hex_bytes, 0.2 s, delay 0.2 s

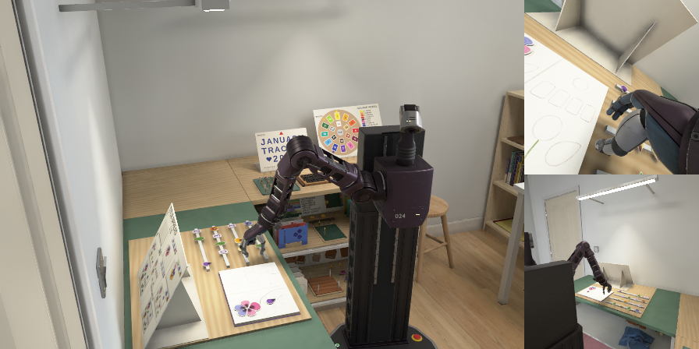R -55 949 1518, 4 100 -5, -100 4 -7, 42, tips 12 12 105, 20 67 106, 6 67 105, -8 34 55, -18 33 50. Base. Camera 1819, -1 39 92, 100 3 0

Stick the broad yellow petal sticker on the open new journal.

5B590780F7BB80995D7A8800800800800800800800800800800800800800800800800800800
